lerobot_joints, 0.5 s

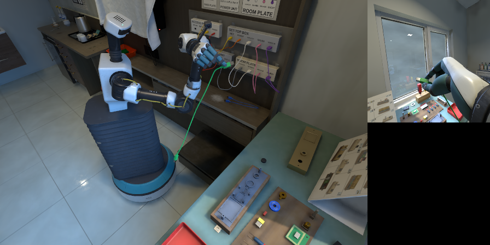R joints 82 21 96 -60 -88 54, 468 -521 1306, 53 -73 -44, -41 -67 62, 1, tips 16 34 124, 17 56 126, 6 45 63, -10 43 56, -22 41 51. Torso joints 203. Base. Camera 207 -1123 1643, 12 72 -68, 97 -23 -7
{"j1.pos": 81.5, "j2.pos": 20.8, "j3.pos": 96.3, "j4.pos": -59.6, "j5.pos": -88.3, "j6.pos": 53.6, "grip.pos": 1, "thumb_x.pos": 16.3, "thumb_y.pos": 34.4, "thumb_z.pos": 124.4, "index_x.pos": 17.5, "index_y.pos": 55.8, "index_z.pos": 126.0, "middle_x.pos": 6.5, "middle_y.pos": 44.9, "middle_z.pos": 63.2, "ring_x.pos": -10.4, "ring_y.pos": 43.2, "ring_z.pos": 56.2, "little_x.pos": -22.4, "little_y.pos": 41.4, "little_z.pos": 50.7, "t1.pos": 203.4, "forward.pos": 0.0, "left.pos": 0.0, "turn_left.pos": 0.0}

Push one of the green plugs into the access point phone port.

{"j1.pos": 75.2, "j2.pos": 15.0, "j3.pos": 104.5, "j4.pos": -77.4, "j5.pos": -87.2, "j6.pos": 49.8, "grip.pos": 0, "thumb_x.pos": 17.9, "thumb_y.pos": 49.9, "thumb_z.pos": 119.5, "index_x.pos": 19.2, "index_y.pos": 39.6, "index_z.pos": 119.8, "middle_x.pos": 6.4, "middle_y.pos": 44.1, "middle_z.pos": 63.5, "ring_x.pos": -10.7, "ring_y.pos": 42.5, "ring_z.pos": 57.0, "little_x.pos": -22.1, "little_y.pos": 41.5, "little_z.pos": 50.6, "t1.pos": 203.3, "forward.pos": 0.0, "left.pos": -0.1, "turn_left.pos": 0.0}
